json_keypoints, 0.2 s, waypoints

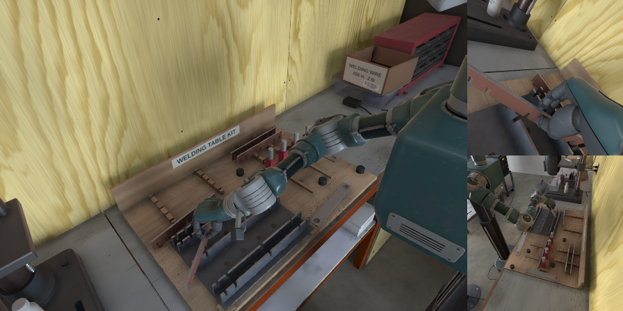R 459 233 95, 18 11 -98, 83 51 21, 0, tips 16 38 124, 24 54 125, 7 54 125, -10 40 59, -21 40 53. Base. Camera 31 489 749, 58 -52 -62, -70 -71 -6
{"arm": {"points": [436.9, 220.4, 212.6, 450.2, 228.1, 93.2, 467.1, 238.5, 97.4], "thumb": [15.5, 38.4, 123.7], "index": [24.0, 53.7, 125.3], "middle": [7.0, 53.7, 124.9], "ring": [-9.7, 39.9, 58.7], "little": [-21.3, 39.6, 53.2]}, "base": [0.0, 0.0, 0.000]}

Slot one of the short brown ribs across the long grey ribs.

{"arm": {"points": [436.9, 220.3, 213.5, 450.3, 228.2, 94.1, 467.0, 238.4, 98.3], "thumb": [18.4, 62.7, 112.6], "index": [20.9, 40.7, 120.2], "middle": [5.3, 41.7, 118.5], "ring": [-9.8, 40.7, 57.0], "little": [-21.2, 40.3, 52.2]}}
